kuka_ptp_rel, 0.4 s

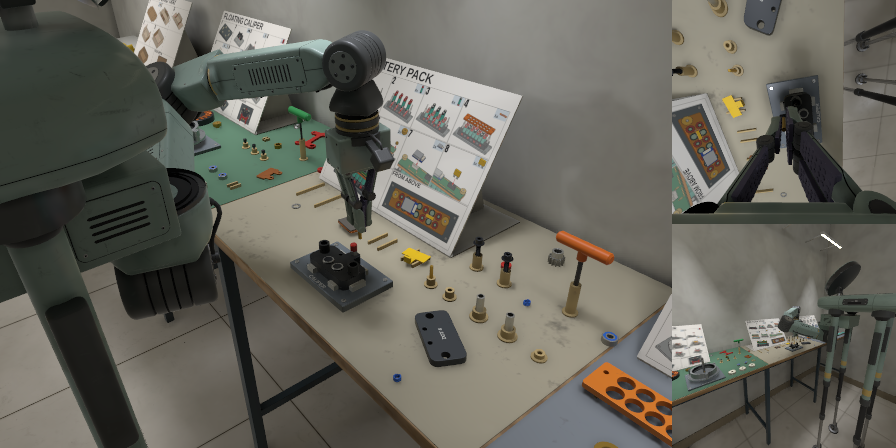R joints -72 105 62 130 60 100 35, 540 12 131, 0 0 -100, -98 18 0, 5. Torso joints 586. Base. Camera 87 -585 572, 48 71 -52, 81 -59 -5

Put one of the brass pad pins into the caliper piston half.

PTP_REL {A1 -3.53, A2 -1.66, A3 4.31, A4 4.23, A5 3.74, A6 -3.57, A7 1.43}
GRIP(0.0)
